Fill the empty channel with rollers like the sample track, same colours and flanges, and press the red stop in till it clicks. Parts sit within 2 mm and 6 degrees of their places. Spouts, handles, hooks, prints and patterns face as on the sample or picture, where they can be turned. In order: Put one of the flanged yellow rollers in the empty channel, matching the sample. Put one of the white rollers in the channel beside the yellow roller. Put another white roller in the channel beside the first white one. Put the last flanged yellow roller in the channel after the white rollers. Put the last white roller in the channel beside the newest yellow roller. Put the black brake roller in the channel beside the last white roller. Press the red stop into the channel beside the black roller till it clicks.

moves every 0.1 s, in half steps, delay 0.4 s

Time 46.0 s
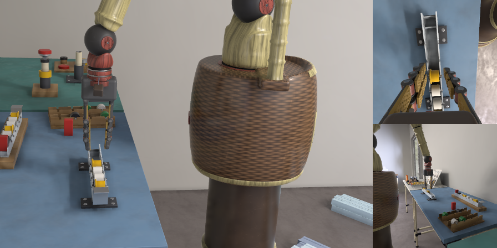C518 R447635640500600500600500506040e490473666

R491498618502536501500
R491496618502534501500
R491498618502534501500
R488498619502536501500
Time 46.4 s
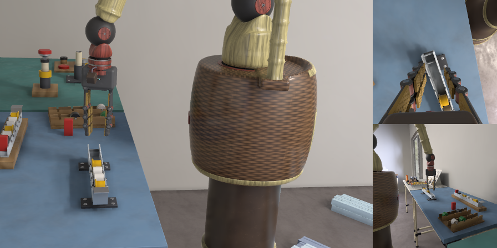C518 R445635660500600500599500484040e488470679

R488498619502536501500
R489496617502536501500
R489496617502534501500
R489498617502534501500
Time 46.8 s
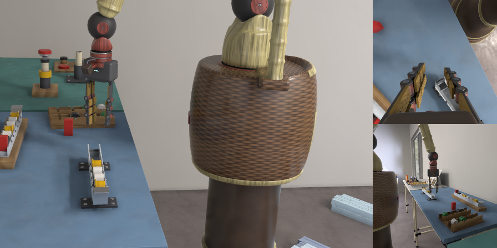C518 R442635686500600499591500458040e486470693

R488498619502536501500
R488498619503536499500
R490498619503536499500
R491498618502534501500
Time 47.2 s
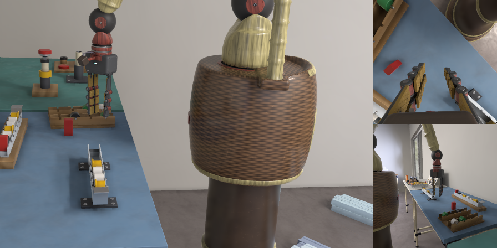C518 R440635709500600499578500437040e485470707

R491496618502536501500
R489496617502536501500
R489498617502536501500
R490502615502534501500
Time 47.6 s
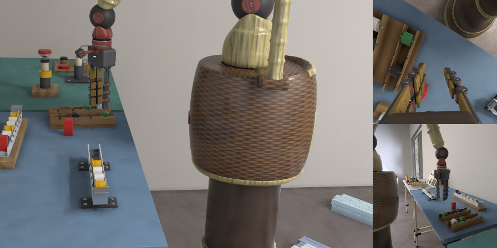C518 R437635733500600499560499420040e485472721

R490508609503532499500
R490516596503528499500
R494524566502518501500
R498526535502508501500
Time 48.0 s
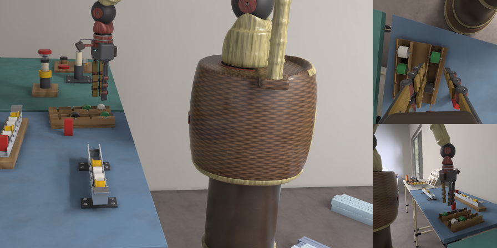C518 R435635756500600499539499408040e485475734

R500514513
hold
R501496498
R501498496502500501500
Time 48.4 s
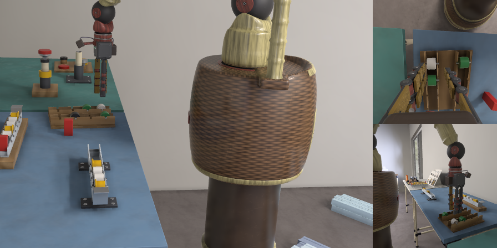C518 R434639770500600499526499403040e483481743

hold
hold
R503496499
hold
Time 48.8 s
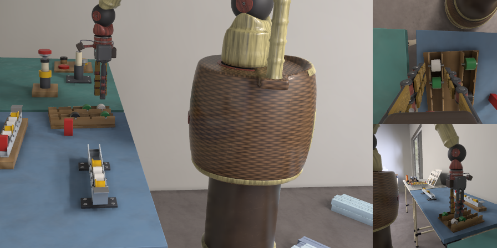C518 R434641771500600500526500403040e483482743

hold
R504494495
hold
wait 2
R501520496
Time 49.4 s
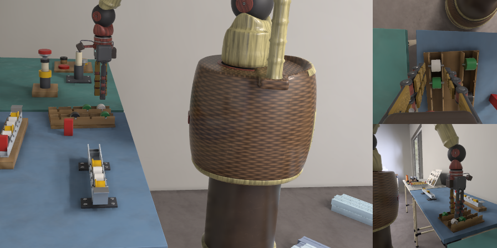C518 R434640771500600500526500403040e483482743

R502542494
R504546495
R501530498500500500479
R501514498
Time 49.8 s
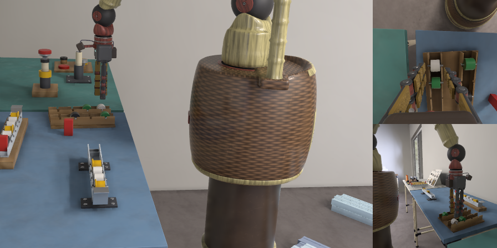C518 R434640771500600500526500403040e482482743

R505506498
Re485506506
R503496499
hold
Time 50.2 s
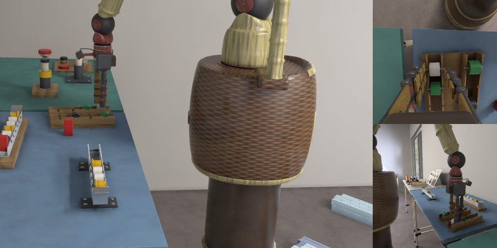C518 R434649770501600500526499403040e479488745

hold
hold
R501498498500500500494
hold
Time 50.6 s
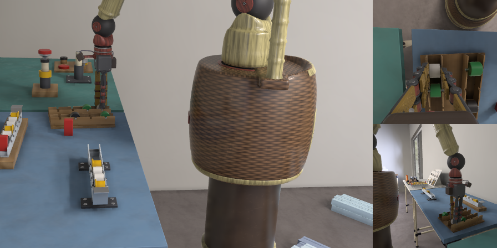C518 R434649770500600500526500403024e479488745

hold
R501484498
R501466496
R502438488
R505422472500498500500
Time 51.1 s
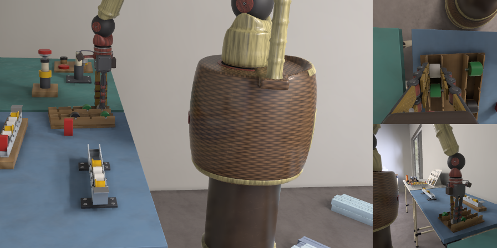C518 R434649770501600500526500403023e479488745

R510424442500488500500
R513438409499476497500
R512458388499466497500
R510472381498462499500
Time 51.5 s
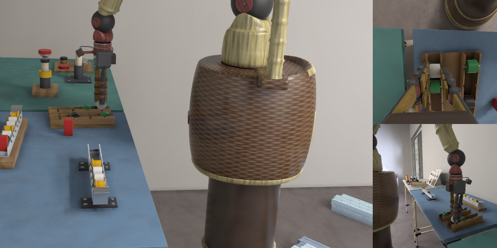C518 R434640768500600500526500403023e483480742

R512486379498460499500
R515492378498460499500
R515496378498458499500
R513498377498458499500
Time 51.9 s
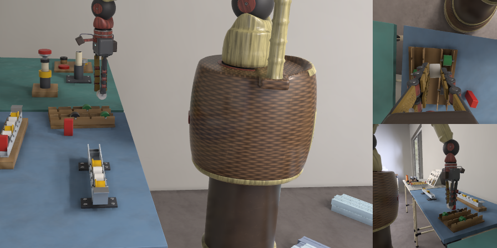C518 R436630748501600500545500411023e486470728

R511498377497458501500
R513498377497460501500
R513498377497460501500
R515498378498460499500
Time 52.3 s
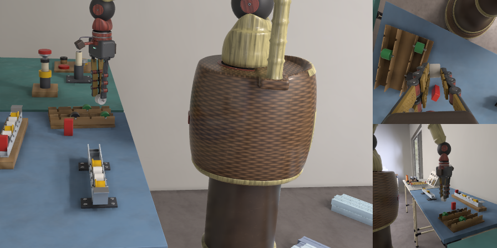C518 R438629727501600501566500425023e487467715

R513498377498458499500
R512498379498458499500
R512498379496458499500
R512498379496460501500
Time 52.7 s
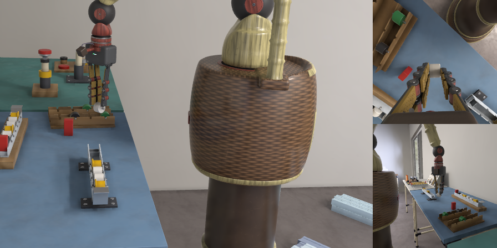C518 R440629703500600501584500446023e488466700

R512498379497460501500
R512498379498458499500
R512500379498458499500
R512504381496460499500
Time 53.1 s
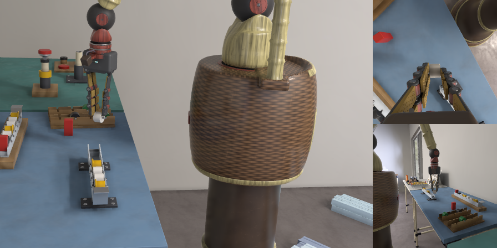C518 R443629675500600501597500475023e490466686

R512514388496464501500
R511522400497470501500
R509530431498482499500
R506532466498492499500
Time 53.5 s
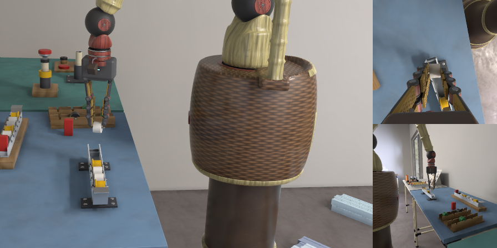C518 R445630651500600501600500504023e491468672

R501522490
hold
hold
hold
